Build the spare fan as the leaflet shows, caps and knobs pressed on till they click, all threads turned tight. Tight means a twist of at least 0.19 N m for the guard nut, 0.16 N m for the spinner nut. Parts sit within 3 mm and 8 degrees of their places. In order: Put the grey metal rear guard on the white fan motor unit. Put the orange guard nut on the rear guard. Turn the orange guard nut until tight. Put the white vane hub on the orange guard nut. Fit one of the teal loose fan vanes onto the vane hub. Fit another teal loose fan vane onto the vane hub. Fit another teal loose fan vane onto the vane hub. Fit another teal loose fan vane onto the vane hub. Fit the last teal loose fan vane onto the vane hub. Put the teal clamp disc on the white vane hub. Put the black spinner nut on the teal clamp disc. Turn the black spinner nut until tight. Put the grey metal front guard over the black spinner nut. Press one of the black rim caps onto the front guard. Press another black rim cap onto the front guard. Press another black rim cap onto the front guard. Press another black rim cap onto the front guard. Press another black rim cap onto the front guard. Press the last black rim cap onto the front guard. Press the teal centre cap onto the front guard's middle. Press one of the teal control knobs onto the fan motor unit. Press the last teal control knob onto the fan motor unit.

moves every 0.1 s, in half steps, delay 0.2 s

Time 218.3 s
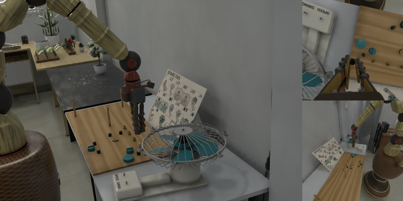C520 R478641579501600500447500585013e399502561

R526440433499516502500
R519462447498512501500
R518472450498512501500
R521470440498514501500
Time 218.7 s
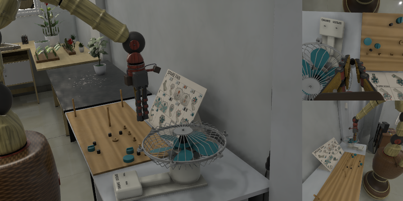C520 R483626566500600501460499592013e396498556

R531470413500518500500
R541472390499522498500
R549478371499524498500
R551490366498526501500
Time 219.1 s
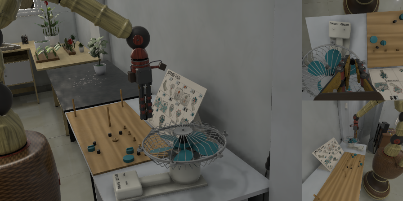C520 R488621552500600500470499595013e398499550

R551506366498528501500
R550520369498528499500
R546534378498526499500
R540544392498522499500
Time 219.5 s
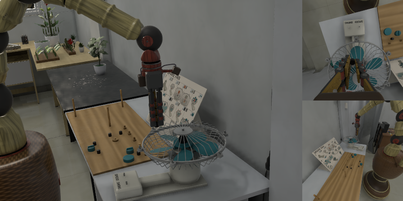C520 R499620525499600501489499599013e408504540

R529546424498518499500
R517544454498514499500
R506538482
R499532498
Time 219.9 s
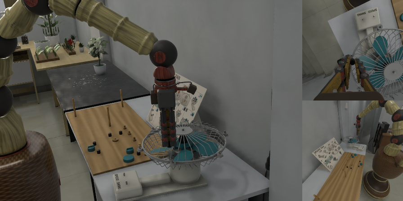C520 R506628506499600501502499600013e417511532

R497518503
hold
hold
hold
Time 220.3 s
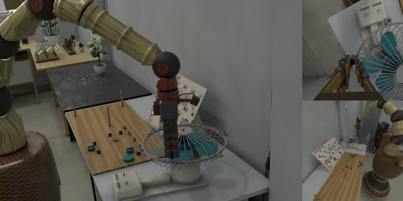C520 R507635504499600500505500600013e419514531

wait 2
R497498505
R495498505
hold
R496496501499502498500
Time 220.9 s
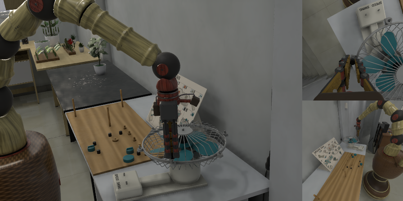C520 R507636504499600500505500600013e419514531

R498496501
hold
hold
hold
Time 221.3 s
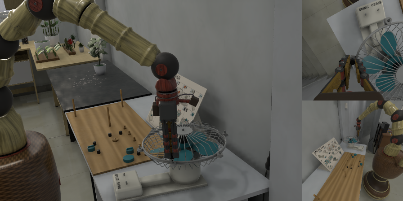C520 R507636504500600500506500600013e419514531

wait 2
R497498503
R497502503
R497504503
R497504503
R496506501
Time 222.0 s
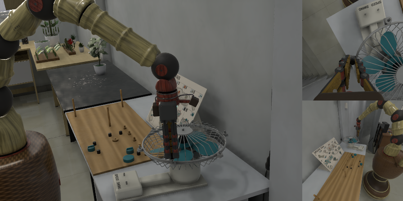C520 R507636504500600500506500600013e419514531

R496508501
hold
hold
hold
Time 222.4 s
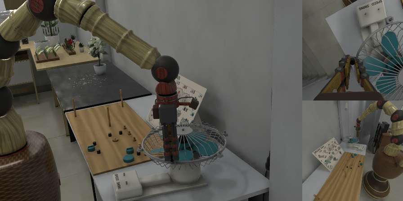C520 R507638504500600500506500600013e420515531

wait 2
R498498501
R498502501
R498506501
R497508503
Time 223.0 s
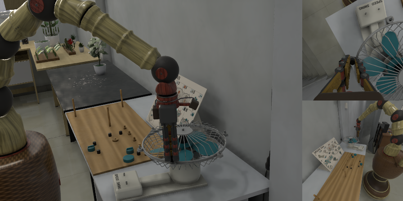C520 R507639504500600500506500600013e420515531

R497508503
R495508503
R495512503
R495516503
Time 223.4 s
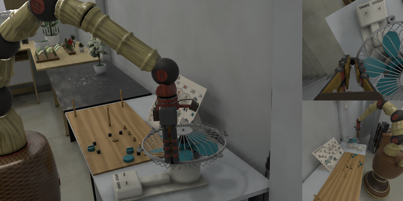C520 R507640504501600500506500600013e420515531

R493520504
R493524504
R491530505
R491532506
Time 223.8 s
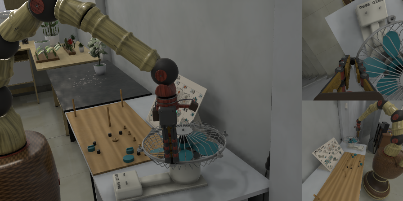C520 R507640504501600499506500600013e421516531

R498498501500500500500
R498496501501500502500
hold
hold
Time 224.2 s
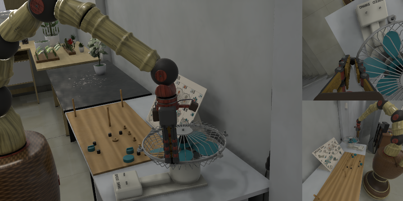C520 R507640504500600500506500600013e421516531

hold
hold
R496496501500500500500
R496494501
hold
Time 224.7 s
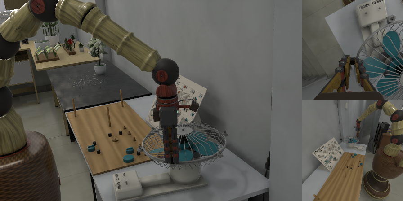C520 R507640504500600500506500600013e421516531

hold
R496494501500500500510
R496494501500500500508
hold
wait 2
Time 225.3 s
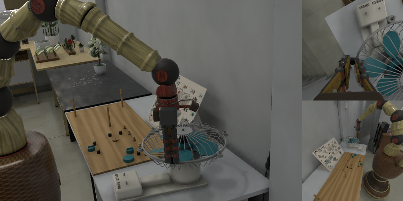C520 R507640504500600500506500600013e420515531

hold
hold
hold
R499496502
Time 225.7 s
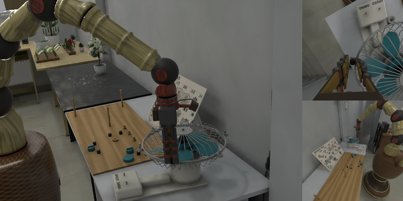C520 R507640504500600500506500600021e420515531

hold
hold
hold
R496482501500498500500
R497468503500494500500
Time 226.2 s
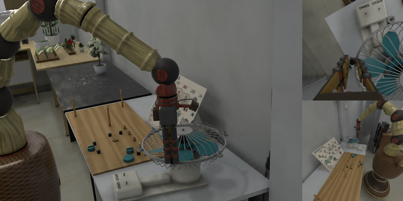C520 R507640505500600500506500600022e420515531

R493454512500482500500
R485452529500470500500
R475446561500448500500
R463442593498430501500
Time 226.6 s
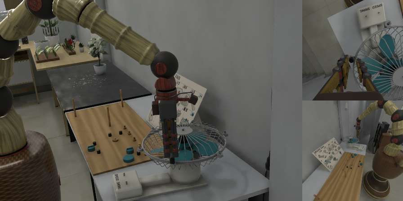C520 R506634506500600500498500600021e418513532

R453448618498418501500
R449458627500414500503
R446474632502412501500
R447484634502412501500
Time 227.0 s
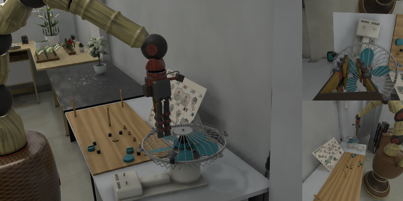C520 R498623528501600499444501583021e406503543

R447498636502410501500
R447508636502410501504
R446522632501412502500
R449532627502414499500
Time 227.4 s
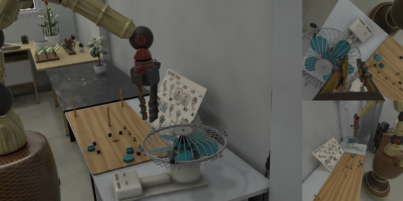C520 R488622555500600499406501534025e397498553

R456538607502424499500
R466540583502438501500
R478534556502456501500
R484530540502468501503
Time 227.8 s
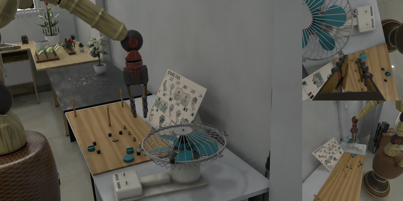C520 R480628576501600499401501486025e394498559

R482540542502462499503
R477560554502446499500
R476590558502430499500
R477612554502422499500
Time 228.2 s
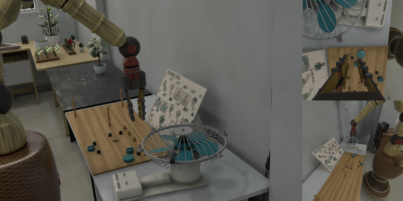C520 R475638587501600499412500453029e397502565

R484624540502420499500
R490618523502424499500
R494594508502446499500
R496562501502472499500
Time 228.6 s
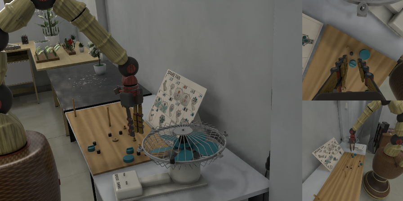C520 R472662596500600500449500414029e409512573

R498530499
R499508498499498498500
hold
hold
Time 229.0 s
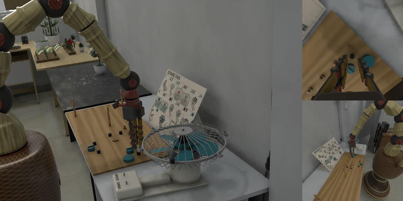C520 R472671597500600500460500408028e413517575

hold
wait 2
R500496494
hold
R500498494
